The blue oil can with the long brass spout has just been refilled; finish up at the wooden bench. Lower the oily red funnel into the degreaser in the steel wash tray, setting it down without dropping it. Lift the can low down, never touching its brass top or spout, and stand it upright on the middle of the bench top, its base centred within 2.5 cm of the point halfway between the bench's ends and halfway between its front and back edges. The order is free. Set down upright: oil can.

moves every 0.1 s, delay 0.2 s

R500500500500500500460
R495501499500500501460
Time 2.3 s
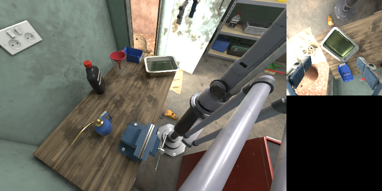C555 R555556411500600501430501429106

R488503499501500501460
R476507498502500502460
R463510496502499504465
R453513495503499505500
R449514495504499506500
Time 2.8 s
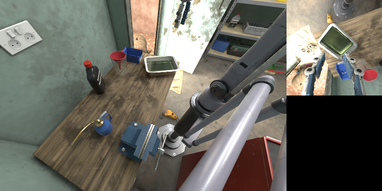C555 R547559410498600503430500429044

R447514495504499507500
R447514495503499507500
R447515495503499506500
R447515495504499506500
R447514495504499506500
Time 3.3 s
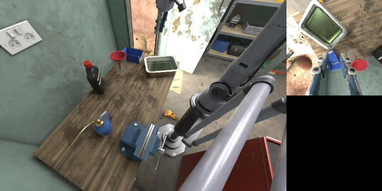C555 R519566407486599509431497427030

R447514495503499507500
R447514496503499507500
R447514496504499506500
R447515495504500506500
R448515495504500506500
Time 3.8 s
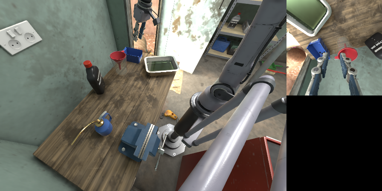C555 R489575404475596515433495426030

R448515495504499506500
R448516495503499506500
R453519496503499506500
R461523497503499505500
R474523498
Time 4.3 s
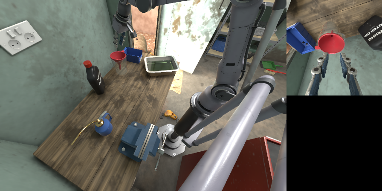C555 R460584401465591521435493425030

R488519499
R496512500500500501500
R499505501
R500501501
hold
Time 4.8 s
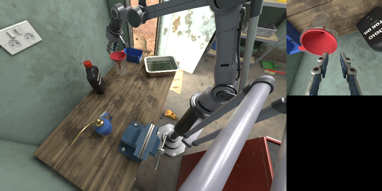C555 R450593400461589523435492424030

hold
R499504499
R495512498
R493517497
R494519498501501500500
R496517499
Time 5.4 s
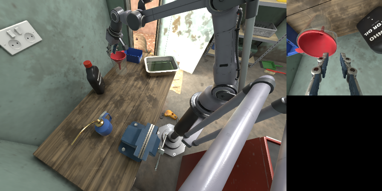C555 R449597400461589523435492424030

R498512500
R499507500
hold
hold
R500500500499500500470
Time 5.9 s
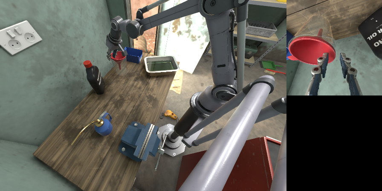C555 R447604400461589524435492425030

hold
hold
hold
hold
hold
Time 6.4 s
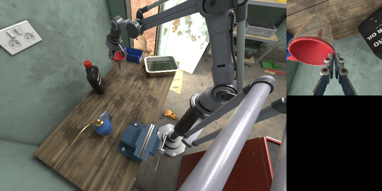C555 R447604400461589524435492425002

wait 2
R500493500
R500485500
R501473501
R503463503498501501500
R508456508494504501500
R514454513491506501500
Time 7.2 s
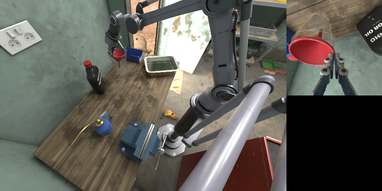C555 R447597400462589523435492425002

R521458516487508502500
R526466517485509502500
R531477517485510501500
R535487516485510500500
R538498515484510500500
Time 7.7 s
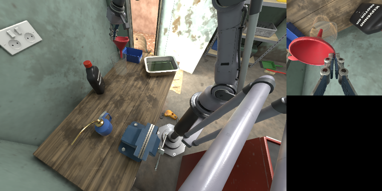C555 R456574407462592510427476436002

R540507514484509500500
R542516513484509500500
R544521513484509500500
R544525512484509499500
R544527512485509499500
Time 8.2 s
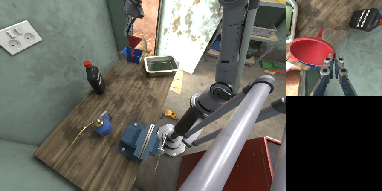C555 R478575415461591489417460461002

R543528511485509499500
R543529511485509499500
R542530511485508499500
R541529511486508499500
R540528510486508499500
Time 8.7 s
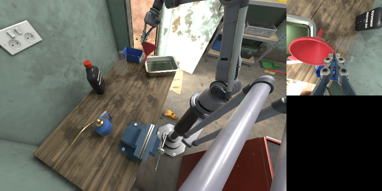C555 R502590422458586470412453489002

R536526509487507499500
R526519507491505499500
R516512505495503499500
R507506502498501499500
hold
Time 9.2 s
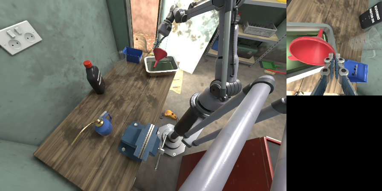C555 R522604427453577457412454513002

R500500500
hold
R500501500
R500507499
R500516499500500499500
R500525499
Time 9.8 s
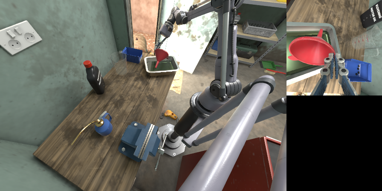C555 R524606427453576456412455515002

R500531499
R500527499
R500519500
R500512500
R500508500
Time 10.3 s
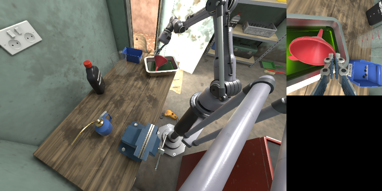C555 R524619427454577456412455515002

hold
hold
hold
R500501500502499499518
hold
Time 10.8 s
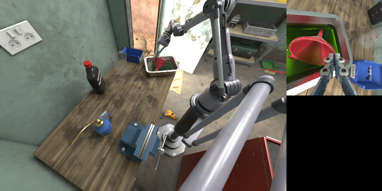C555 R524622427454576455412455515002

R500501500501500500500
hold
hold
R500500500
hold
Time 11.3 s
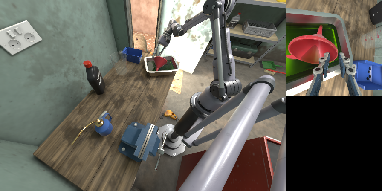C555 R524623427454577455412456514024

hold
R503494503
R505488505
R506480505
R504473503500501499540
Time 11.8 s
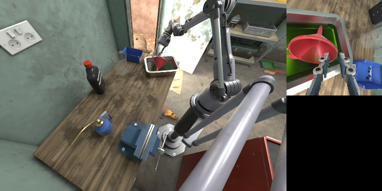C555 R524622427454577455412456514024

R493472492500503498540
R480475479500504497540
R472480469499505497540
R469484464497504497539
R469490460495503497500
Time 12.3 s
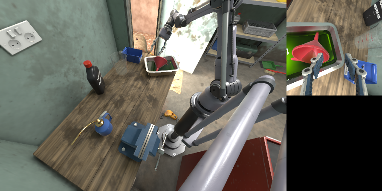C555 R522608424455578457411458517067

R470496458493503497500
R471501457492502497500
R472504456491501498500
R473506456491501498500
R474508456490501498500
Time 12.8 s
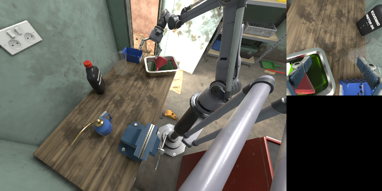C555 R505604402457577452410466527106

R475509456490500498500
R475510456490500498500
R475511457490500498500
R475511457490500498500
R475511456490500498500
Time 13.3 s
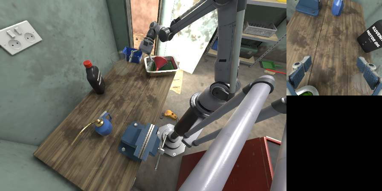C555 R491608377459568439409476533106

R475512456489500498500
R476512457489501499500
R476512457490501499500
R475513457490500498500
R475513457490500498500
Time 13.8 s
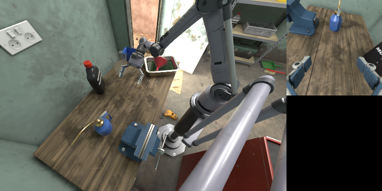C555 R477615352461557427408486538106

R476513457490500498500
R476513457491500499500
R477514460492500499500
R480513464494500499500
R486510474
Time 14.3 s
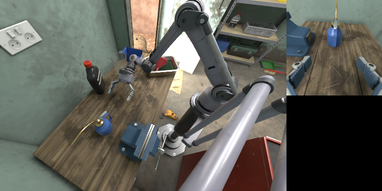C555 R463622328463544418408497539106

R493507484
R497503493
hold
hold
hold
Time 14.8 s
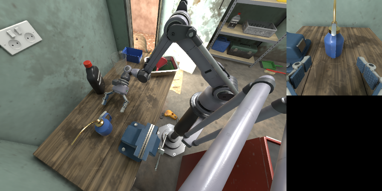C555 R457627315464539416408500539106

hold
R497503495
R494506487499501500500
R491510476
R487513468
R486514467
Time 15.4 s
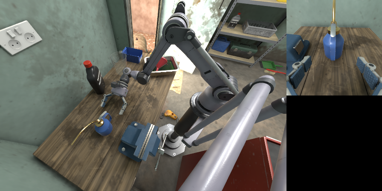C555 R455629311463539416408500540106

R488513471
R491509478
R493506485
R495504490
R497503493
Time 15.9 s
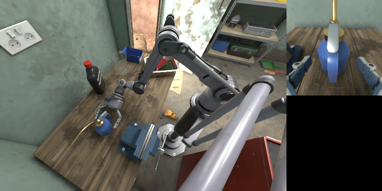C555 R449635296463539416408500540106

hold
hold
R500500500500500500460
R500500500500500500460
R500500500500500500460
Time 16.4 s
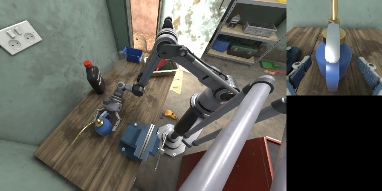C555 R448636293463539416408500540106

R500500500500500500460
R500500500500500500490
R500500500500500500490
R500500500500500500490
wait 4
R500494500
R500487501
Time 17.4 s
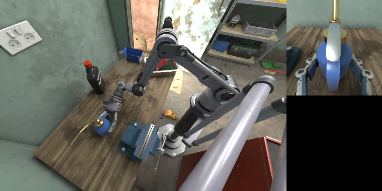C555 R448636293463539415408500540071

R502481506
R506479514500501500500
R512485527500502500500
R517493539499502501500
R520498545499502501500
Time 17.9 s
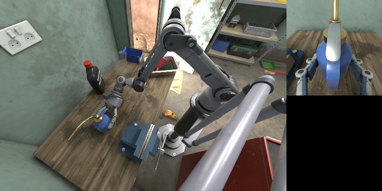C555 R450628298463539416409500541071

R521501547500503500500
R521503548500503500500
R521503548500502500500
R521503548500502499500
R520503548500503499500
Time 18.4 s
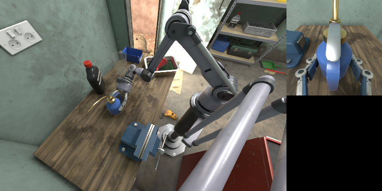C555 R461628323458538418411500546071

R519504546500503500500
R517503541500502500500
R513502530501501500500
R508502519501501500500
R503501508
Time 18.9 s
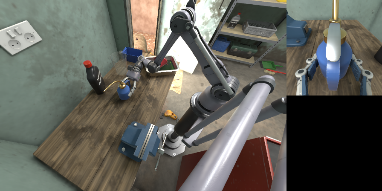C555 R471630348454539420413500550071

hold
R500499500
hold
R500500500
R500505500499500500500
R500509500
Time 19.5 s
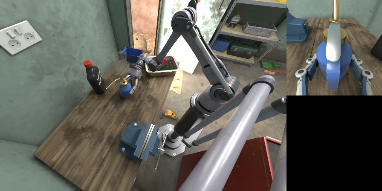C555 R473630351454539421414500550071

R500511500
R500511500
R500508500
R500505500
R500503500
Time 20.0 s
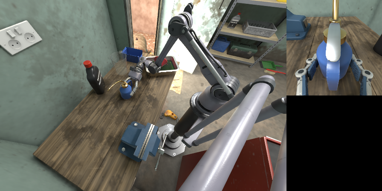C555 R472635351454538420414500550071

hold
hold
R500501500500500500535
hold
hold
hold
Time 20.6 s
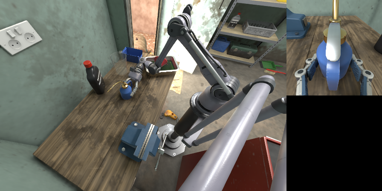C555 R472636351454539420414501550079

hold
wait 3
R502494505
R506487511
R513481521
R517476530
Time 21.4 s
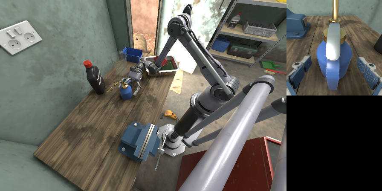C555 R473635352454539420414500550106

R519477533499501500500
R518479529
R511470519
R504461508
R501467501500499500500
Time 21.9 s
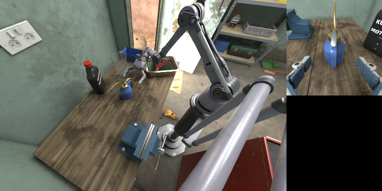C555 R481624366453538420414501551106

R499478499
R499489499
hold
hold
hold
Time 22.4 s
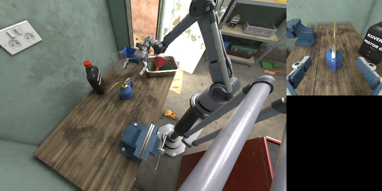C555 R482609368454539420414501550106

hold
hold
hold
hold
hold
